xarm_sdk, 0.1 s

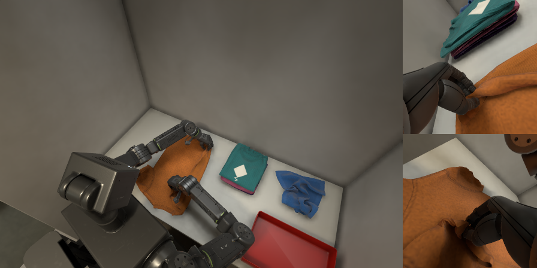R 332 123 26, 0 5 -100, 0 100 5, 1, tips 13 35 103, 18 48 106, 3 49 105, -11 43 102, -23 45 92. L 633 162 25, 2 -3 -100, -56 83 -4, 10, tips 13 -29 104, 18 -52 105, 4 -52 105, -10 -50 102, -24 -54 92. Base. Camera 79 -299 1069, 46 42 -78, 66 -75 -1
right.set_servo_cartesian([331.5, 123.1, 26.4, 177.0, 0.0, 179.8])
right.set_gripper_position(11)
right.move_thumb(12.9, 34.9, 102.9)
right.move_index(17.9, 48.5, 105.9)
right.move_middle(3.4, 48.6, 105.2)
right.move_ring(-10.6, 43.5, 102.2)
right.move_little(-23.5, 44.7, 91.8)
left.set_servo_cartesian([633.5, 162.1, 25.4, -177.8, 0.0, -146.0])
left.set_gripper_position(109)
left.move_thumb(12.8, -28.9, 103.8)
left.move_index(17.6, -51.6, 105.2)
left.move_middle(3.6, -52.0, 104.7)
left.move_ring(-10.5, -50.4, 101.7)
left.move_little(-23.6, -53.6, 91.9)
base.move(0.0, 0.0, 0.0)

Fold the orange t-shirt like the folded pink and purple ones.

right.set_servo_cartesian([328.9, 133.2, 24.9, 177.0, 0.0, 179.7])
right.set_gripper_position(97)
right.move_thumb(12.9, 27.9, 104.9)
right.move_index(18.1, 50.2, 104.9)
right.move_middle(3.5, 50.5, 105.2)
right.move_ring(-10.6, 50.9, 102.2)
right.move_little(-23.5, 51.7, 91.8)
left.set_servo_cartesian([631.6, 169.3, 24.3, -177.8, 0.0, -146.0])
left.set_gripper_position(210)
left.move_thumb(12.8, -23.9, 104.9)
left.move_index(17.6, -54.6, 105.2)
left.move_middle(3.6, -54.0, 105.7)
left.move_ring(-10.5, -54.4, 101.8)
left.move_little(-23.6, -56.6, 91.9)
base.move(-0.1, -0.1, 0.0)
